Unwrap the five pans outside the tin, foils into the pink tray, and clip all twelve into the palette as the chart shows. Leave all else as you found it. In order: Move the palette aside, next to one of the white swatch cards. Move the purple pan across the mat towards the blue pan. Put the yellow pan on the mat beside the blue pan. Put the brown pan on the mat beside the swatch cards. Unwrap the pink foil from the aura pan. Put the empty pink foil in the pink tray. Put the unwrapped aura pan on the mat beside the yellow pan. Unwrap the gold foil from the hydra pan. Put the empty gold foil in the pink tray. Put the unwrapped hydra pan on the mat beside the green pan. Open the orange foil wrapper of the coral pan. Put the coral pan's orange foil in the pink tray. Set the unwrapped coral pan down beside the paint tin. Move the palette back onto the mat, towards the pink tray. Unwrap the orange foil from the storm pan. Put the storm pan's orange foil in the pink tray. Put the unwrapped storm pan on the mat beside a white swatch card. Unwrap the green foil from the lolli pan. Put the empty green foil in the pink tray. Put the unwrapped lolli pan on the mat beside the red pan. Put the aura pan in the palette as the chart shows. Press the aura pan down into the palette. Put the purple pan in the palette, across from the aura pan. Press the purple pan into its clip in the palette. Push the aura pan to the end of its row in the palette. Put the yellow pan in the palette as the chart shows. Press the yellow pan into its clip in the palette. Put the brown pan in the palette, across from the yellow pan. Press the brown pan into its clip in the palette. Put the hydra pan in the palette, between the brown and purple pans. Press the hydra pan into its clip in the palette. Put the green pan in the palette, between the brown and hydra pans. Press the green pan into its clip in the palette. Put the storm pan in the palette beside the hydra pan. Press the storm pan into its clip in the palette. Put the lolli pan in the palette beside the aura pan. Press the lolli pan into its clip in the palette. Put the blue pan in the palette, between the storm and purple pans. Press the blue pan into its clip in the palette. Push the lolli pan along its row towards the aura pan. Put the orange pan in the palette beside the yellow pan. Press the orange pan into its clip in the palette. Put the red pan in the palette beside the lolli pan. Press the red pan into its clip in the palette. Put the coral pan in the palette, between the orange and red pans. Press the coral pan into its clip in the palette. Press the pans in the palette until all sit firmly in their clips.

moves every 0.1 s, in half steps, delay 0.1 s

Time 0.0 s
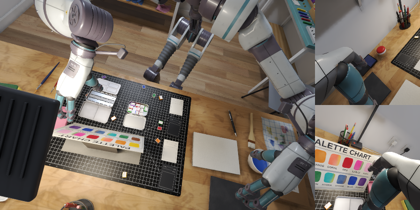C561 R459623314499600501446500416119t521486652i530630654m506630655e404604422 L590615259500600500554500584119t521513652i530370654m506370654e685623332

hold
R500496500e504508498 L500494500
R500484500e512518493 L500484500e511470503
R500468500e520518491 L500468500e517446506
R501454502498500501500e523506492 L501456502e518432508
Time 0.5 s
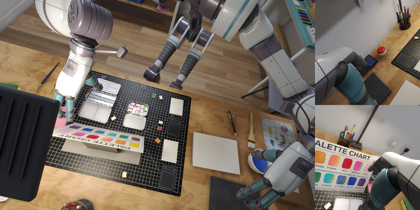C561 R459621314500600501446500416119t521486652i530630654m506630655e405606422 L590613259500600500554500584119t521513652i530370654m506370654e685621332

R501446502e524496489 L501446502498500501500e516428505
R500446500e523492487 L500444500e514430504
R499452498e519486489 L500450500e511438503
R499458498e517482493 L500458500e506446503
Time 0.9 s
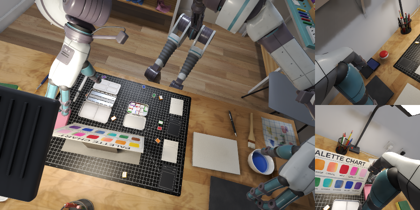C561 R459609314500600500446500416119t521486652i530630654m506630655e410606420 L591602259500600499554500584119t521513652i530370654m506370654e689606333

R500460500e515480494 L500460500e506450503
R500458500e515478494 L500460500e506450503
R500462500e512478498 L500462500e505454504
R500460500e516478496 L500458500e504450503
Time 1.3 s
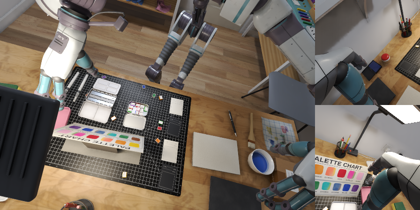C561 R459601314499600500446500416119t521486652i530630654m506630655e413602419 L590594259500600500555500584119t521513652i530370654m506370654e690595334

R500456500e518478495 L501454497e506446503
R500456500e518476495 L501456497e506444503
R500460500e518478495 L500458500e506446503
R500462500e519484494 L501460502e507446505
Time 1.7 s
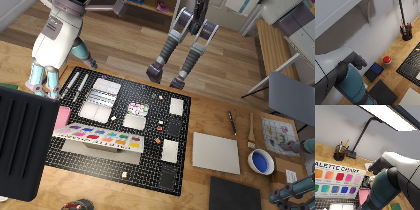C561 R459592314500600500446500416119t521486652i530630654m506630655e416597418 L591585259500600500555500584119t521513652i530370654m506370654e691584334

R500468500e524490494 L500466500e507448505
R500480500e525498500 L500480500e507456508
R500496500e522508499 L500496500502500499500e506474506
Re512510498 Le504490503
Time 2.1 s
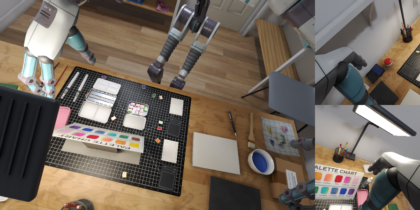C561 R459586314500600500446500416119t521486652i530630654m506630655e421595417 L591579259500600500555500584119t521513652i530370654m506370654e693573335

L499502498
R499496498
hold
hold
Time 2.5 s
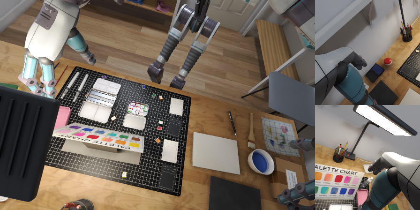C561 R459587314500600500446500416119t521486652i530630654m506630655e422597417 L590579259501600500555499584119t521513652i530370654m506370654e693572335

B500498502
B499494505
B499489508
B499484511
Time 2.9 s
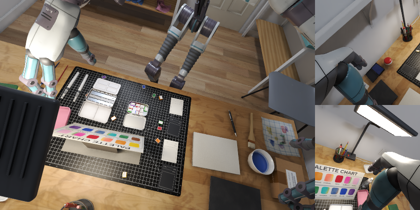C561 R459587313499600500447500415119t521486652i530630654m506630655e422597417 L591580259500600501554499584119t521513652i530370654m506370654e693572337

B499480513
B498476516
B498473519
B498469522
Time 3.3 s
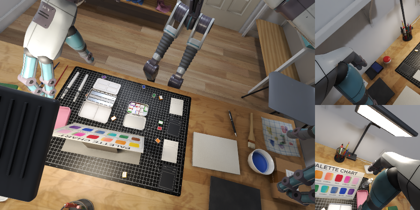C561 R458587314499600500450500413119t521486652i530630654m506630655e417597416 L592579266500600501550499586119t521513652i530370654m506370654e691572346

B498467524
B498464525
B498463526
B498461527
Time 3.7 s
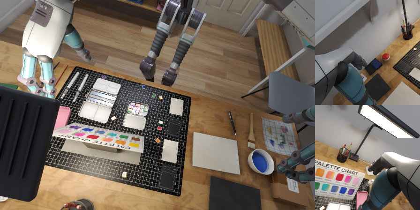C561 R457587315499600500456500410119t521486652i530630654m506630655e409597414 L594579276500600500544499590119t521513652i530370654m506370654e687572362

B498460528
B498459529
B498460529
B498461528
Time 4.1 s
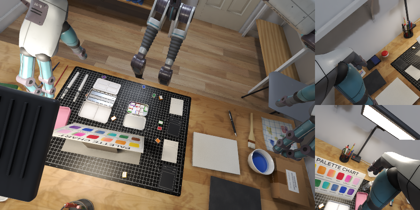C561 R455587316499600500464500407119t521486652i530630654m506630655e400597410 L595579288500600500537499593119t521513652i530370654m506370654e681572381

B498462526
B498463525
B498465524
B498468523
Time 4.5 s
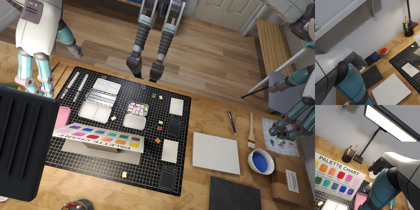C561 R453587316499600500471500404119t521486652i530630654m506630655e391597406 L595579299500600500530500595119t521513652i530370654m506370654e674572399

B498472521
B499475518
B499478515
B499482512
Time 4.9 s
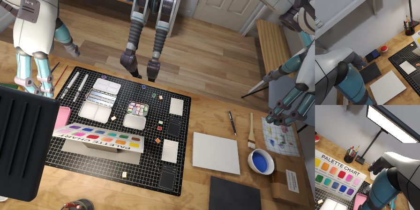C561 R452587317499600500476500403119t521486652i530630654m506630655e385597402 L595579307500600500524500597119t521513652i530370654m506370654e667572412

B499487510
B499491507
hold
hold
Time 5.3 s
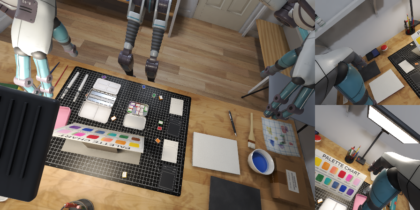C561 R451587317499600500479500402119t521486652i530630654m506630655e381597400 L594579311500600500522500598119t521513652i530370654m506370654e664572419

hold
hold
hold
hold
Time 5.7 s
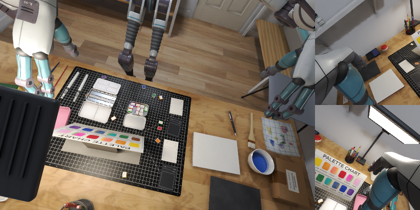C561 R452587316499600500479500402119t521486652i530630654m506630655e381597400 L595579311500600501522499598119t521513652i530370654m506370654e664572419

hold
Li498500500m500512500
Li495500500m500542491
Li493500499m501567464
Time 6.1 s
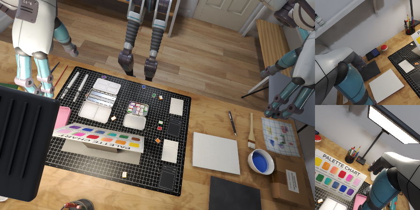C561 R452587316499600500479500402119t521486652i530630654m506630655e381597400 L595579311500600501522499598119t521514652i529370654m506377654e664572419

Li494500499m502559446
Lm501531455
Lm501508474
Lm501502489
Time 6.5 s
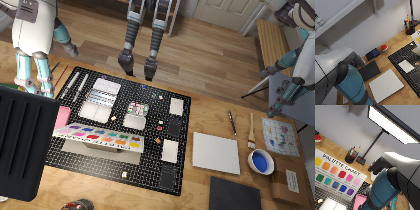C561 R452587317499600500479500402119t521486652i530630654m506630655e381597400 L595579311500600501522499598086t521514652i522371653m508445601e664572419

hold
hold
Ri499500500m500495500
Ri496500500m500471496
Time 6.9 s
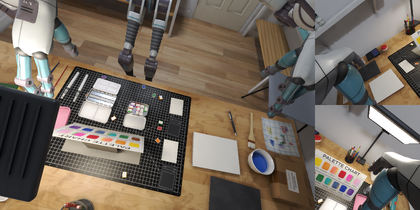C561 R452587316499600500479500402119t521486652i530630654m506630655e381597400 L595579311500600501522499598085t521514652i522371653m508446593e664572419

Ri494500499m501438475
Ri493500499m502437452
Rm502460448
Rm502484468
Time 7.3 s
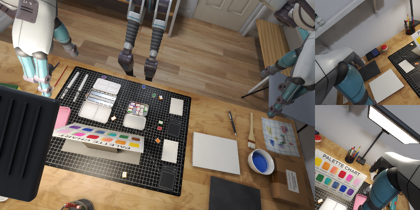C561 R452587316499600500479500402089t521486652i523629653m507563618e381597400 L595579311500600501522499598085t521514652i522371653m508446593e664572419

Rm501496489
Rm501498493
hold
R500502500t500501500i500492502 L498502501t500499500i500508502
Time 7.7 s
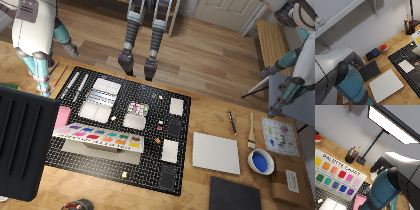C561 R452587316499600500479500402086t521486652i522630653m509555595e381597400 L595579311500600501522499598085t521514652i522371653m508446593e664572419

R500508504498494501500t500505501i500488502 L486508503500506500500t500495501i500512502
R499518510499488503500t500508501i500486501 L471518505501512502500t500492501i500514501
R497530515497480504500t500510501i500488500 L449530507499518503500t500490501i500512500
R497538520497474504500t500510500i500490500 L435540511499524503500t500490500i500510500
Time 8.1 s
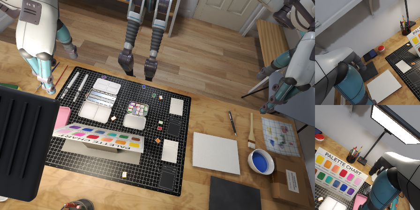C561 R452589318498600499484499401072t522493653i522615654m509555593e380598402 L591581312500600501527499596071t522507653i522385654m508446593e663573418

R495546523496468505500t500510500i500490499 L423548513499528503500t500490500i500510499
R495550528494466506500t500510500i500490494 L415552515498532505500t500490500i500511493
R495552528494464506500t500511500i501489488 L408556516498534505500t500489500i501511487
R495552528497464506500t500510497i502490484 L407556515500534504500t500490497i502509484
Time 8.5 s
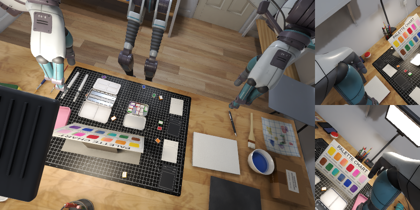C561 R451599323494600495507495400052t522505653i522601651m509555593e374602412 L574591315497600500547501589051t522495653i522400650m508446593e659581415

R495554528497464506500t501511491i503491487 L409556514500534504500t501489491i503508488
R495556528496464505500t502511483i502491493 L409558514498536505500t502489484i502509494
R495554528496462505500t502509483i502491498e461506562 L410558515498536505500t502491483i501510498
R493552529496462505500t501508489i501490500 L408556516500534504500t501492489i501510500
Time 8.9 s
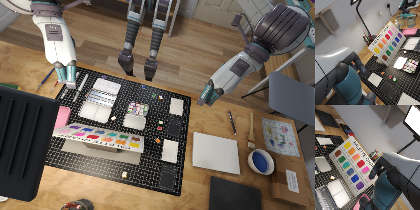C561 R450610328491599490533494406030t524521641i525588635m509555593e367606424 L555603318495600500567504574030t524479641i525412636m508446593e652592410

R493554529496464505500t500509496i500495500 L410556515500534504500t500491495i501505500
R493556529496464505500t500510499i501495500 L409558514501534506500t500490499i501505500
R494554526494464506500i501496500 L409556514501534506500i500504500
R494552526494464506500t500506500 L408556516501534506500t500494500
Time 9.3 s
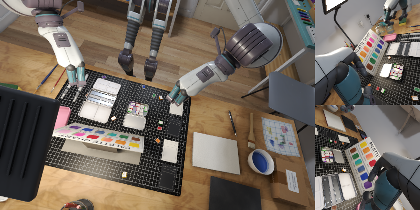C561 R448621334490598484557493418016t524532634i526580636m509555593e360606435 L536614321492600502583506555015t524469634i526420636m508446593e642603403

R495554528497464506500t500507500i500498500 L410556515502534504500t500493500i500502500
R493554529497462506500t500501499i500495498m500500499 L409556514502534504500t500499499i501505498m500500499
R492554527496462505500t500497500i499500500m499500500 L407556515502534504500t500503500i500501500m500499500
R492554527496464505500t500499500i500501500 L407556515503534505500t500501500i500499500
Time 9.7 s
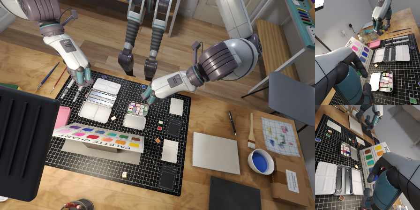C561 R447631339490597478577494436008t524537633i527575635m509555592e355606444 L517626324490599505594508533007t524463633i527425635m508446593e630613396

R492554527496466505500i500501500 L409556514503534505500t500499500i500499500
R494550526497466506500t501507497i501494497m500500498 L409556514502534504500t501493497i501506497m500500497
R495546523497468506500t500502500i500501500m501500500 L410556515502534504500t500498500i500499500m500501500
R495538519497474504500t500502500m500500501 L412554514500532504500t500498501m500500501
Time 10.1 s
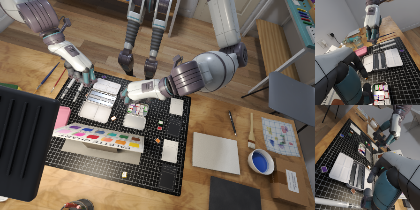C561 R446642345492596473591496458005t524539632i527574634m508555592e352604451 L498638327489599510599510509005t524461632i527426634m508445591e614621390

R494528515499480503500i499504502 L423548513502528504500i499496502
R497520511499486503500 L435540511502524504500
L453528506501518502500
R501504502500498500500 L466520505499512503500
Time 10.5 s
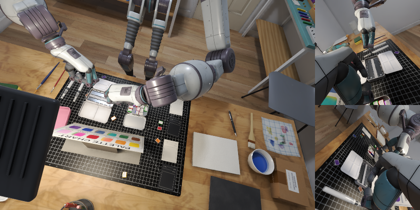C561 R445648347493595470595498470006t524539633i526578635m508555593e350603454 L483647330489598513599512490006t524461634i526422636m508445593e600626384

L481508503
L495504503500502500500
L500500500
hold
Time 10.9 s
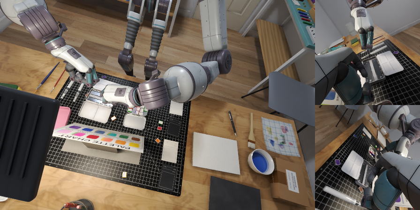C561 R445648347493595470596497470006t524539633i526578635m508555593e350604454 L480649331489598514598513486006t524461634i526422636m508445593e595627383

R500502500
R508514498 L492512502
R518528495500498500500 L483526502
R524540494503498501500 L479538503
R521544493 L480540502
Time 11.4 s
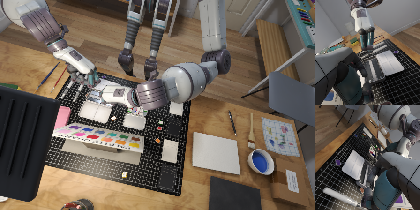C561 R447651347494595471596497471006t524539633i526578635m508555593e352605453 L478651331489598514598513486006t524461634i526422636m508445593e594628384

R514542497 L488538502
R504534500 L495532503
R500518500 L501518502
L501508502
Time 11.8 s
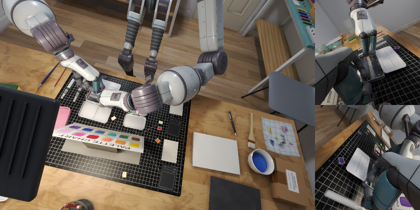C561 R450659346493596472596498471006t524539633i526578635m508555593e355610452 L475658331489598514598513486006t524461634i526422636m508445593e591631385

hold
R500502500
hold
hold
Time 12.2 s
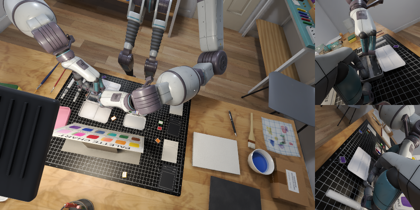C561 R450660346493596471596498471006t524539633i526578635m508555593e355610452 L475660331489598514598513486006t524461634i526422636m508445593e592631386

Rt500503500i501497500 Lt500496500i501504500
Rt500505500i501495500 Lt500494500i501505500
Ri501495500 Li501505500
Rt500504500i500495500 Lt500496500i500505500
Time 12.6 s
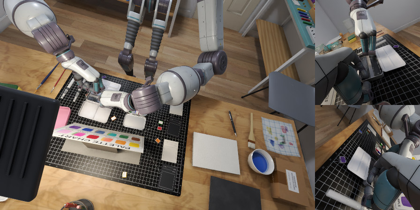C561 R450660346493596471596498471001t524543633i527574636m508555593e355610452 L475659331489598514598513486000t524456634i527426636m508445593e592631386

Ri500495500 Lt500497500i500505500
Rt500502500i501495500 Lt500497500i501505500
Rt500503500i501495500 Lt500496500i501505500
Rt500504500i501495499 Lt500496499i500501499
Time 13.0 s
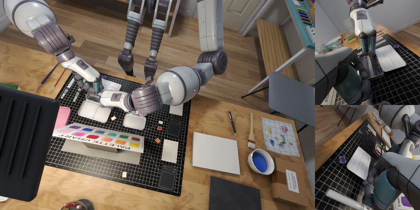C561 R450660346493596472596498471000t524546633i528569636m508555593e355610452 L475659331489598514598513486000t524453634i528432636m508445593e592631386

Rt500504500i500500499 Lt500500499i500502499m500500499
Rt500504500 Lt501497497i501505497m500500497
Rt500502499i500496498m500500499 Lt501493495i502509495m500501496
Rt500504497i501490496m501499496 Lt501490494i502510494m500500496
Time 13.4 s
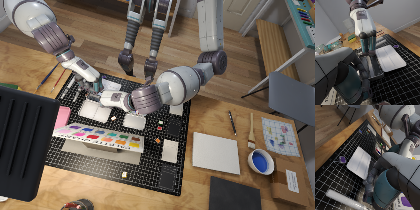C561 R450660346493596472596498471000t524550633i528569636m508555593e355610452 L475660331489598514598513486000t525451633i528433635m508445591e592631385

Rt501506496i502488495 Lt501491495m500500496
R500496500t501505496i502491495m500500496 L502494499i501510495m500500496
R503478501t501507496i502491495m500500496e493488492 L504478498502500499500m500500496
R508460498504498498500t501508495i502490494m500500496 L510460497504500498500m500500496
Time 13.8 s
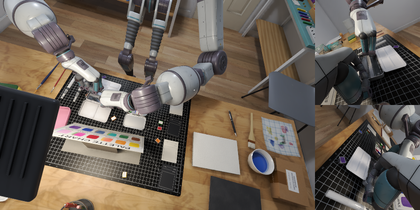C561 R450659346494596472596498471000t525549632i528566636m509554588e355610452 L475659332489598514598513486000t524451632i528434635m509445586e592631385

R524446494510498492500m500500496 L526444493510500492500m500500496
R541446491516498487500t501509495i502489494m500500496 L545442491514500488500
R561462487t501507496i502491495m500500496 L563456486511500491500m500500496
R575480486t501508496i501490494m500500496 L577478487507500496500
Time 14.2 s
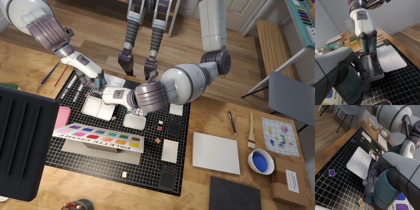C561 R457649345500598478596494472000t525550632i530566636m509554583e356608446 L481648331495598520599508487000t524451633i528434635m509445582e593626381

R584494490502500499500t501509495i500489494m500501497 L586492487
R585498492t500509495m500501498 L588496486m500499499
R584502490m500502498 L586498487
R583500489 L585498485
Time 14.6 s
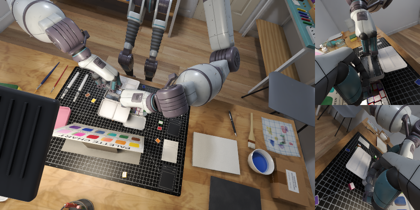C561 R474648343500598480596494472000t525550632i530566636m509555579e365614436 L498647328495598522599508487000t524451632i528434635m509445579e603623383

R583500489 L585498485
R584502490 L585500485
R584502490 L585500485
R584502490 L585498485
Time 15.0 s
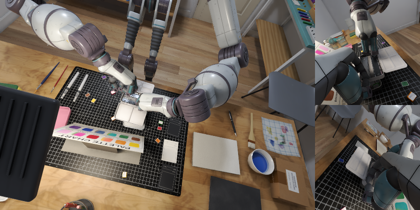C561 R491648340500598480596494471000t525550632i531566636m509556578e376619425 L515647325495598522599508487000t524451633i528434635m509444579e614620388

R583500489e557512455 L587498484
R583502489 L588498486
R582502491 L588498486
R582502491 L587498484
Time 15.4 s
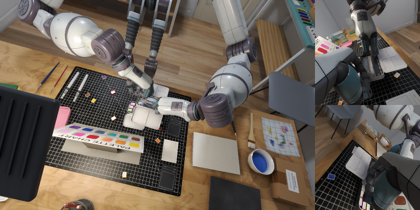C561 R508648338500598479596494471000t525550632i531566636m509556578e389622416 L533647323495597522599508487000t524451632i528434635m509444579e623616392

R581502490 L587500484
R581502490 L587498484
R584502490 L587498484
R582506491 L587500484
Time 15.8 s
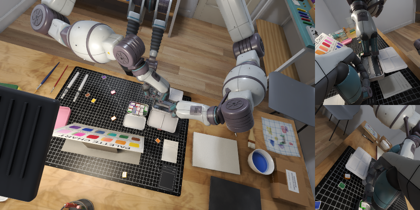C561 R525648335500598479596494471000t525550632i531566636m509556578e403625408 L549647320495597522599508487000t524450632i528434636m509444579e630612396

R576518492t501509496i499489493 L582514487
R566534491 L573530487
R547552494 L553548489
R528560496 L535556492499500498500
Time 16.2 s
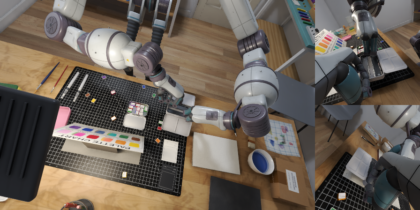C561 R540652333500598480596494471000t524550632i527567636m509556578e417627403 L565651317495597522599508487000t524450632i528434636m509444579e635609399

R509552500 L517550498
R501536502 L508532498
R496520502 L504516498
Lt501491496i502511493
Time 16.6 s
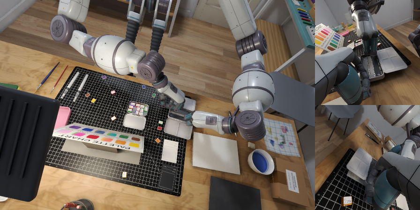C561 R543661333500598479596494472000t524550632i527567636m509556578e421631405 L567660317496597522599507487000t524450632i528434636m509444579e635611401

hold
hold
hold
R500500500 L500500500
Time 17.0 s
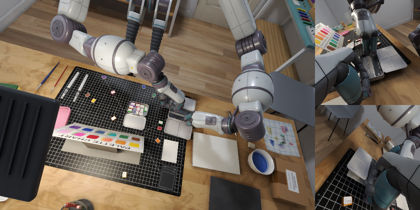C561 R543661333500598479596494472000t524550632i527567636m509556578e421631405 L568661317496598522599507487000t524450633i527434636m509444579e635611401

hold
hold
hold
Rt502508496i502489493 Lt501492496i502510494
Rt501503498i501495497 Lt501497498i501504497
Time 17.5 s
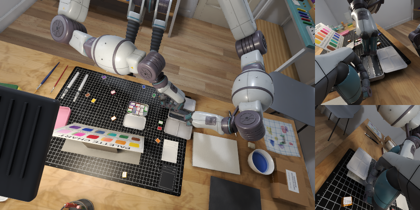C561 R543661333500598479596494472000t524550633i527567636m509556578e421631405 L568661317496598522599507487000t524450633i528434636m509444579e635611401

Rt500499500i500500501 Lt500501500i500499500
Ri500501500
Rt500499500 Lt500501500i500499500
Rt500499500i500501499 Lt500501500i500499500
Rt501498500i500502500 Lt500502500i500498500
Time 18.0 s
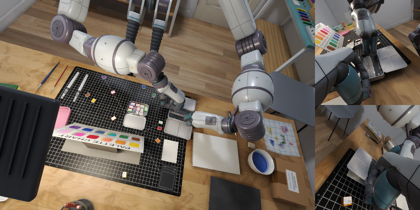C561 R543661333500598479596494472000t524548633i527568637m509556578e421631405 L568661317496598522599507487000t524452633i527432636m509444579e635611401

Rt500494500i499507499m500499502 Lt500506500i499494499m500501502
Rt500491500i498511499m500498508 Lt500509500i499491499m500501507
Rt500491500i499510499m500498509 Lt500509500i499492499m500502509
Rt500495501i499505500m500499509 Lt500505500i499495500m500501509
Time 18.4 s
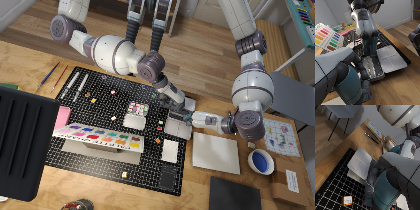C561 R543661333500598479596494472001t524543633i527575635m509555581e421631405 L568661317496598522599507487001t524457633i527426635m509445581e635611401

Ri500501500m500500507 Lm500500507
Ri500499500
R498490501 Lm500499503
R492474502m500500501
